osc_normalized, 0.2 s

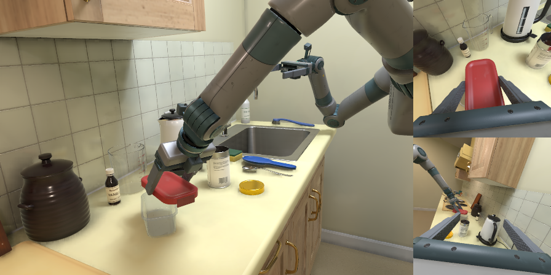R 546 -23 1261, 45 89 -7, 89 -44 11, 128. L 623 609 1027, 62 -24 -75, -40 -92 -4, 97. Camera 164 1175 1339, 49 -83 -26, -87 -49 -6

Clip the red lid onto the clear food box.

[0.002, 0.001, -0.001, 0.000, 0.000, 0.000, -1.00, 0.052, 0.027, 0.001, 0.021, -0.017, -0.229, -0.27]
